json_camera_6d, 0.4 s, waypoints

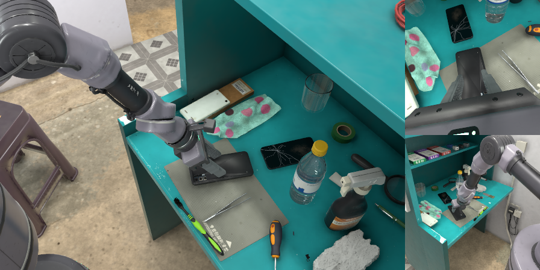R 39 73 1036, 52 43 74, 19 79 -59, 46. Camera 911, -1 -60 -80
{"arm": {"position": [0.039, 0.073, 1.036], "rotation": [0.831, -0.447, -0.331, 0.189, 0.787, -0.588], "gripper": 0.046}}

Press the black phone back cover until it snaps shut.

{"arm": {"position": [0.050, 0.072, 1.039], "rotation": [0.830, -0.445, -0.337, 0.189, 0.792, -0.581], "gripper": 0.045}}
